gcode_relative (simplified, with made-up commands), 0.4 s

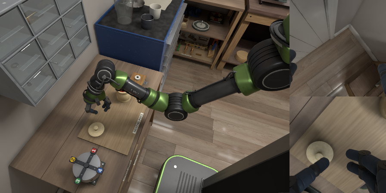R 635 -54 878, -4 -3 -100, -61 -79 5, 27, tips 0 -22 145, 12 21 146, -12 22 147. L 492 645 856, 28 28 -92, 78 -63 4, 126, tips 0 75 145, 12 -74 147, -12 -74 147. Camera 323 274 1572, 17 -56 -81, -93 -37 6

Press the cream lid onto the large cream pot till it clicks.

T1 G91 G1 X7.1 Y42.0 Z-49.6 A0.2 B-0.3 C7.4 S26.4
T2 G91 G1 X-0.1 Y0.1 Z0.0
